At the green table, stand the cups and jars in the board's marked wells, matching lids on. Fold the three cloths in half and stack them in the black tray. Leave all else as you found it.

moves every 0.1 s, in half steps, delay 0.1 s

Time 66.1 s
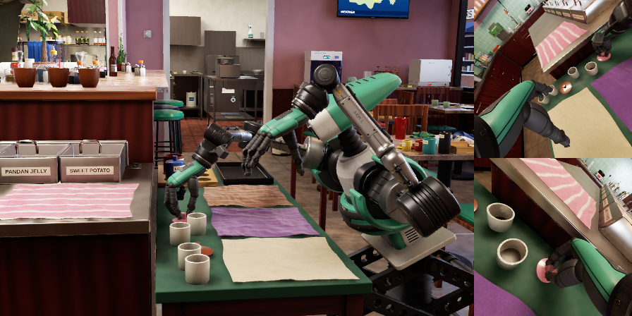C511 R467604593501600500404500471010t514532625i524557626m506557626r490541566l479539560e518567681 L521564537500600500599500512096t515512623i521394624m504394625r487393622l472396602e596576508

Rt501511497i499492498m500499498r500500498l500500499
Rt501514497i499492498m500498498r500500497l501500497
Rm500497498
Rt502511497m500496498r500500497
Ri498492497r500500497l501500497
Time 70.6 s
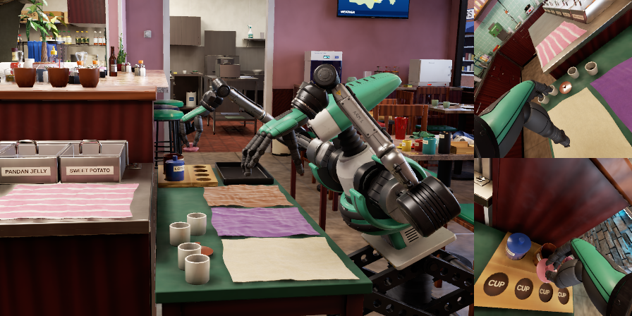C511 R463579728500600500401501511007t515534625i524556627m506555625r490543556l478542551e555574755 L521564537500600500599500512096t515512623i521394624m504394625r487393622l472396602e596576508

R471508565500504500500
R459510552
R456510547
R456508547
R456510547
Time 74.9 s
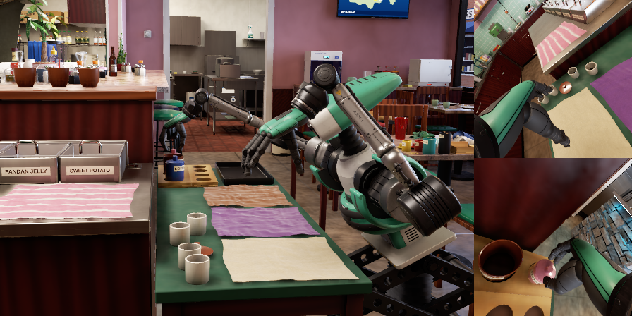C511 R445587752500600500401500514035t515521624i523572626m506572625r490540564l478540558e546574749 L521564537500600500599500512096t515512623i521394624m504394625r487393622l472396602e597575508

R513468497e502488499
R532474493e522494513
R547476490l500499501e533504524
R554476490
R543482491
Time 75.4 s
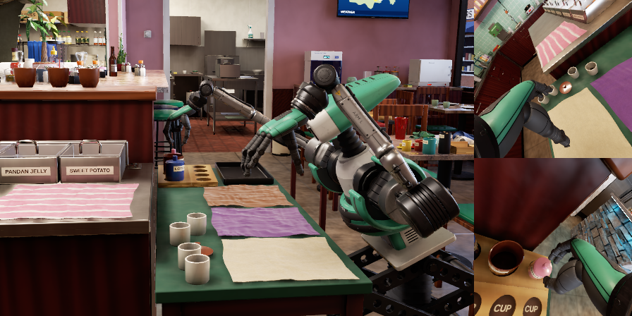C511 R451580751500600500401500514035t515521624i523572626m506572625r490540566l479540559e549572751 L521564537500600500599500512096t515512623i521394624m504394625r487393622l472396602e596576508

R522494495
hold
R500500500
hold
B500501500
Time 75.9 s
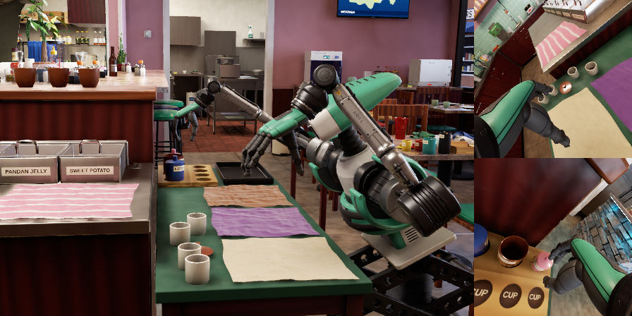C511 R456578750500600500401500514035t515521624i523572626m506572625r490540566l478539559e553573753 L521564537500600500599500512096t515512623i521394624m504394625r487393622l472396602e596576508

B500508500
B500522500
B500538500
B500552500
B500559500
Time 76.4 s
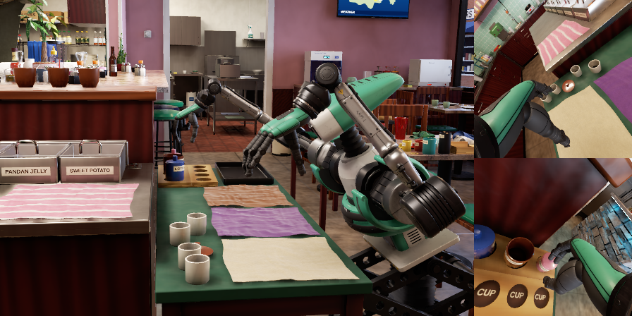C511 R457578744500600500401500514035t515521624i523572626m506572625r490540566l478539559e554573746 L522564531500600500599500512096t515512623i521394624m504394625r487393622l472396602e597575501

B500561500
B500556500
B500547500
B500533500
B500517500
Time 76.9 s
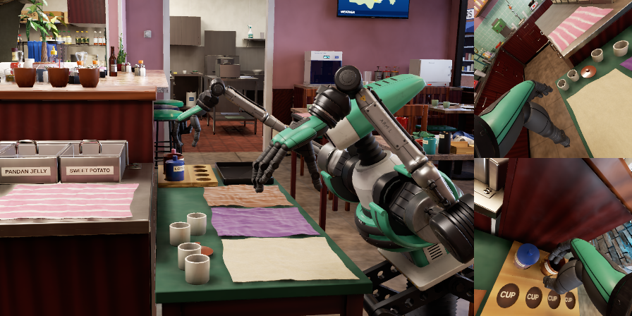C511 R461577713500600501401500514035t515521624i523572626m506572625r490540566l478539559e557573717 L526564501500600501599500512096t515512623i521394624m504394625r487393622l472396602e601575473

hold
hold
hold
hold
hold
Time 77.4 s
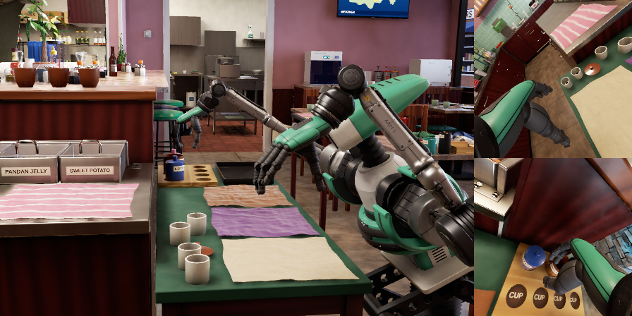C511 R461578711500600500401500514035t515521624i523572626m506572625r490540566l478539559e558573713 L526564498500600500599500512096t515512623i521394624m504394625r487393622l472396602e601575469

hold
hold
hold
hold
R508500457500496500500
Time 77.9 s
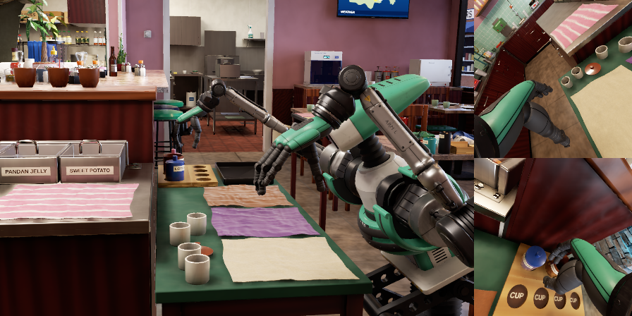C511 R461578710500600500401500514035t515521624i523572626m506572625r490540566l478539560e558573713 L526564497500600500599500512096t515512623i521394624m504394625r487393622l472396602e601575468

R514502413500490500500
R518504387500488500500
R518504387500488500500
R518504387498488500500
R517502389498486500500e488488489
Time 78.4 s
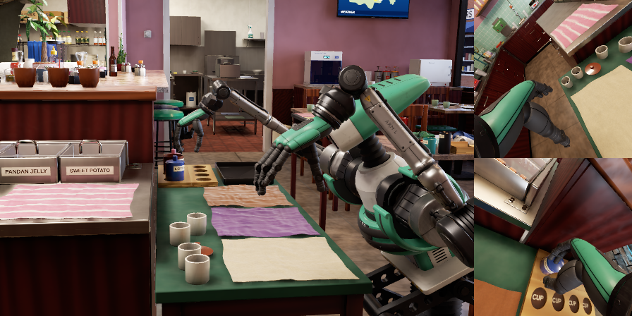C511 R464578690500600501400500507035t515521624i523572626m506572625r490540566l478539559e558574713 L526564497500600500599500512096t515512623i521394624m504394625r487393622l472396602e601575468

R517502389498486500500
R519502390500488500500
R519504390499488498500
R517504389499488498500
R517502389498486500500
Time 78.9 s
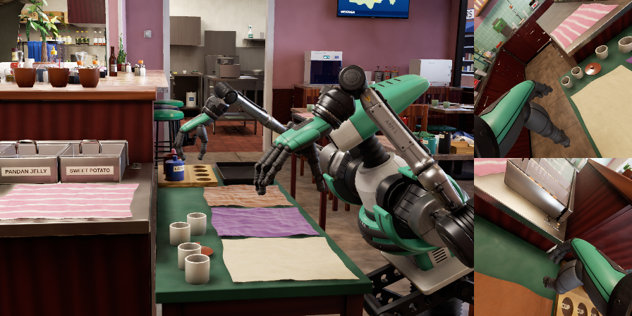C511 R469580662500600500400500496035t515521624i523572626m506572625r490540566l478539560e553572710 L526564497500600500599500512096t515512623i521394624m504394625r487393622l472396602e601576468

R517504389500486500500e466482468
R515506389500488500500e463480463
R513508388498488500500e462480458
R513510388498488500500e459484454
R515510389500486500500e460484450
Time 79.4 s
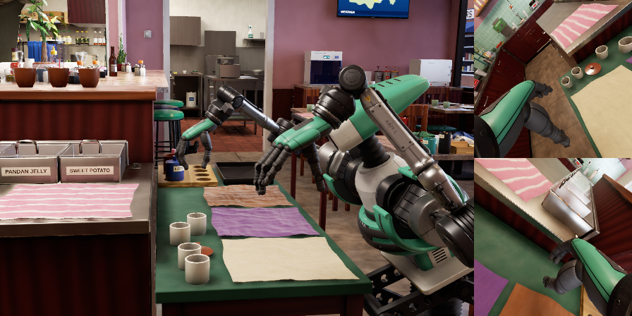C511 R473581634500600500401500485035t515521624i523572626m506572625r490540566l478539560e544568701 L526564497500600500599500512096t515512623i521394624m504394625r487393622l472396602e601576468

R513508388500486500500e458486443
R513510388498488500500e461486440
R513510388498488500500e463486436
R513510388500488500500e466486433
R513510388500486502500e467490429
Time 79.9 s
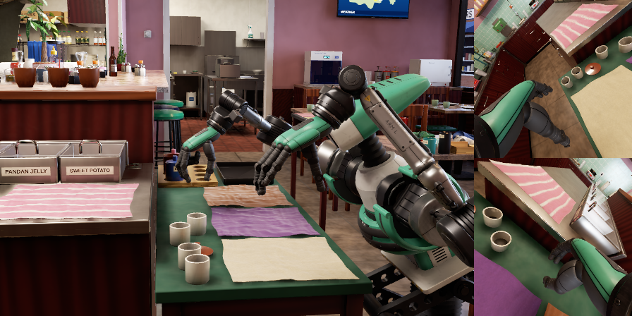C511 R476584606500600500403501474035t515521624i523572626m506572625r490540566l478539560e533564686 L526564497500600500599500512096t515512623i521394624m504394625r487393622l472396602e601575468

R513506388498486501500e472486424
R515508389498488500500
R513510390500488500500
R513512388500488502500
R513512390498488501500
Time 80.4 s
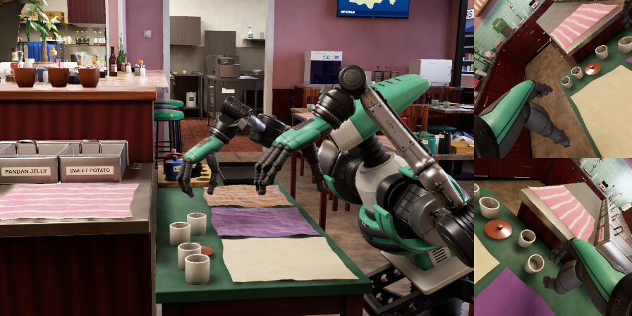C511 R480586577501600501407501463035t515521624i523572626m506572625r490540566l478539560e526561666 L526564497500600500599500512096t515512623i521394624m504394625r487393622l472396602e601575468

R509512399498488500500e494500421
R500514412498488500500e497500423
R497516417500488502500e502502429
R494520419500488502500
R495518417498488501500
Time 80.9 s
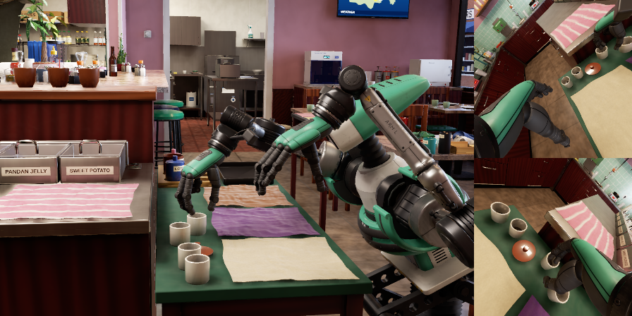C511 R481590553501600501411501454035t515521624i523572626m506572625r490540566l478539560e524561645 L526564497500600500599500512096t515512623i521394624m504394625r487393622l472396602e601576468

R496518421498490501500
R497518442
R497516467
R499512487500500500500
hold
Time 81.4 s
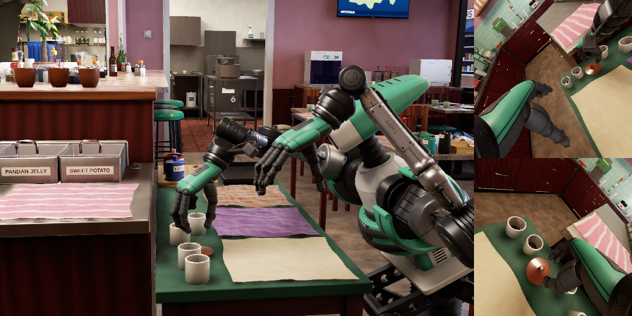C511 R480595536500600500415500448035t515521624i523572626m506572625r490540566l478539560e526565629 L526564497500600500599500512096t515512623i521394624m504394625r487393622l472396602e601576468

hold
hold
R500508498
R501520496
R501528496
R501526496
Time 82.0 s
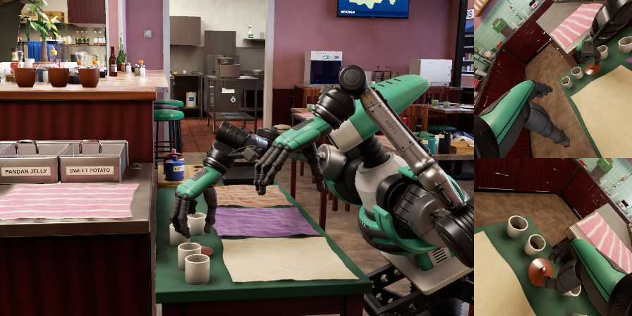C511 R480598535500600500415500448035t515521624i523572626m506572625r490540566l478539560e526566628 L526564497500600500599500512096t515512623i521394624m504394625r487393622l472396602e601576468

R500522498
R502518499
R502516500e499502506
R500514500e501498506
R500508502e499500504
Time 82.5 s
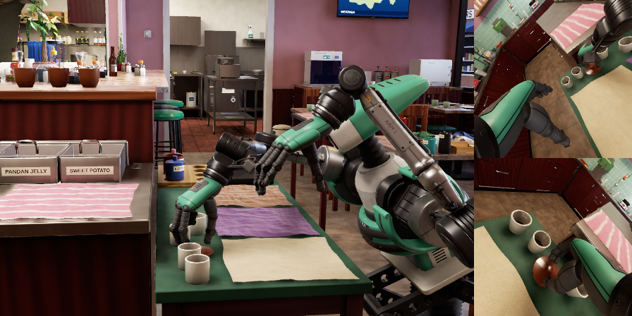C511 R480604534500600500415500448035t515521624i523572626m506572625r490540566l478539560e525568629 L526564497500600500599500512096t515512623i521394624m504394625r487393622l472396602e601576468

hold
hold
R500498500
hold
Rt500505500i500494500m500496500
hold
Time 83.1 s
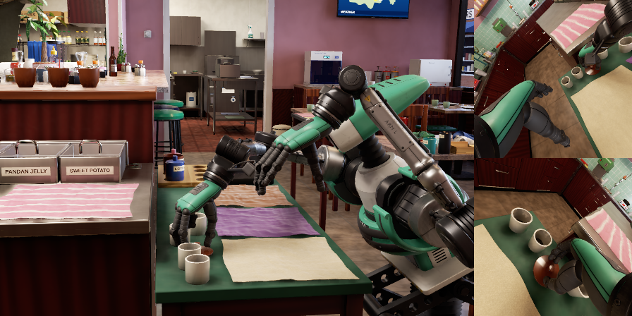C511 R480605534500600500415500448035t515521624i523572626m506572625r490540566l478539560e525568629 L526564497500600500599500512096t515512623i521394624m504394625r487393622l472396602e601576468

Ri500494499m500496500
Rt500504500i500494499m500496500
Rt500504500i500495500m500496500
Rt500504500m500496500
Rt500504500i500496500m500496500
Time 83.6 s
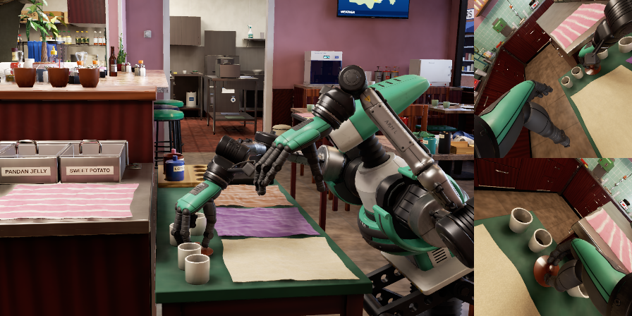C511 R480605534500600500415500448021t515528624i523563625m506565625r490540566l478539560e525568629 L526564497500600500599500512096t515512623i521394624m504394625r487393622l472396602e601576468

Rt500504500i500495500m500496500
Rt500504500i500495500m500496500
Rt500504500i500495500m500496500
Rt500499500i500495500m500496500
Rt500499500i500500499m500496501
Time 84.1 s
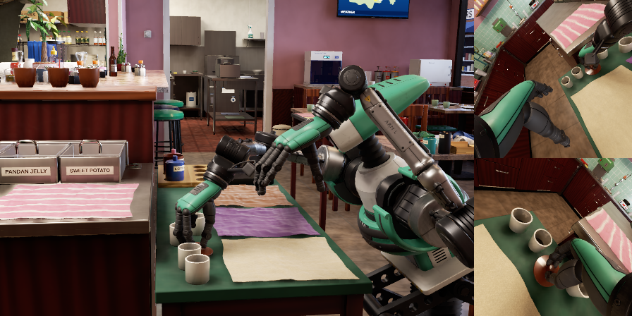C511 R480605534500600500415500448011t515533625i524558626m506559625r490540566l478539560e525568629 L526564497500600500599500512096t515512623i521394624m504394625r487393622l472396602e601576468

Rm500495500
Rm500495500
Rt501506499i500497500m500499499
Rt501511497i499494499m500498498r500500498l500501498
Rt501516495i499492498m500496497r500500497l501500497
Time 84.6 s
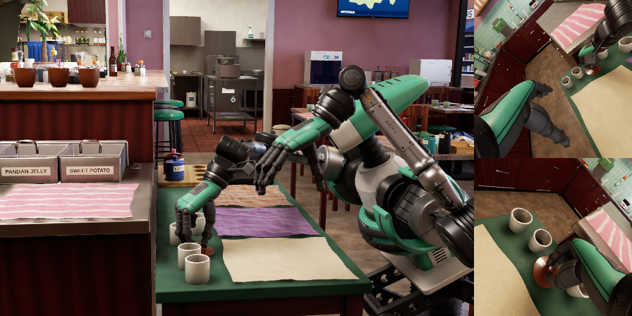C511 R480605534500600500415500448010t515531625i524557625m506555626r490540566l478539560e525568629 L526564497500600500599500512096t515512623i521394624m504394625r487393622l472396602e601576468

Rt500512496i499494498l501501497
Rt500509498i499495499m500496498r500500497l501501497
Rr500500497
Rl500500498
Rr500500497l500500498
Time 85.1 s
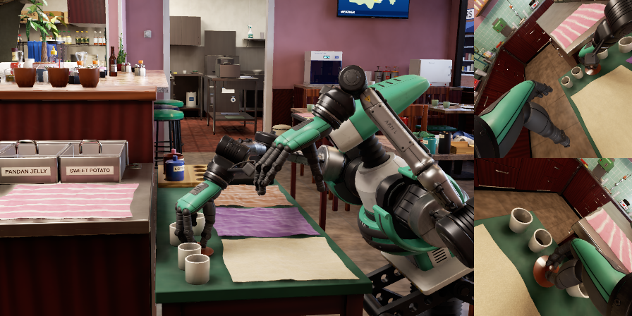C511 R480605534500600500415500448008t515533625i524555626m506556625r490540562l479540555e525568629 L526564497500600500599500512096t515512623i521394624m504394625r487393622l472396602e601576468

hold
R500496500r500501497l500501498
R500478500
R502456500
R509428504t501509497i499495498r500501498l500501498
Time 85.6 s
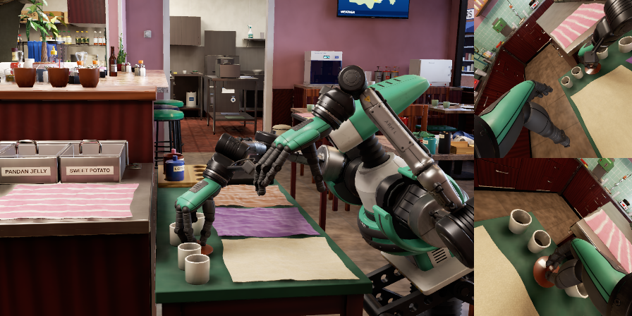C511 R480602534500600500415500448008t515533625i524555626m507556625r490541558l478541552e525568629 L526564497500600500599500512096t515512623i521394624m504394625r487393622l472396602e601576468

R515418514e513456505
R513434548500506500500t502511497i499494498m499495498e502458546
R508464588500512500500t502513496r499502499e491468584
R503482613500516500500i498494497m499495497e487486610
R502484615500516500500i498493497e494488607
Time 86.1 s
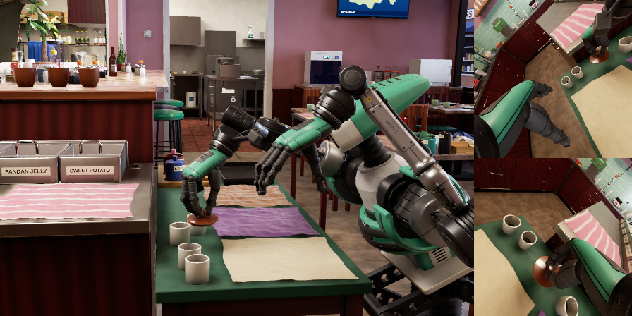C511 R482588546500600500412500452007t515533624i524555626m506556625r490543556l478542551e526560636 L526564497500600500599500512096t515512623i521394624m504394625r487393622l472396602e601575468

R503486613500516498500e500492598
R503482613502516499500e508494598
R504486614502516499500e513496593
R503488613502516499500
R497486612500514500500
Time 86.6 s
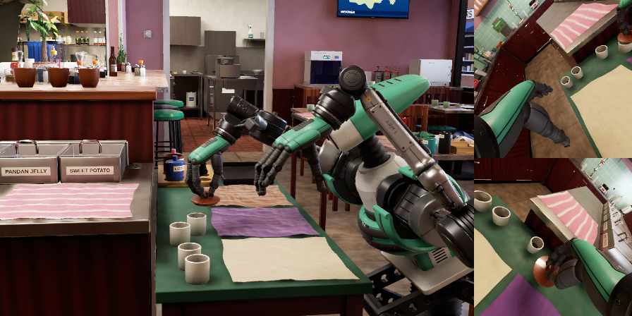C511 R483584575500600500406500465007t515534624i524556625m505556625r490543556l478542551e527558662 L526564497500600500599500512096t515512623i521394624m504394625r487393622l472396602e601576468

R493490611500512500500
R487494610500512498500
R485494607502512499500e530512573
R485492607502510499500e535510570
R487490608502510500500e538514568
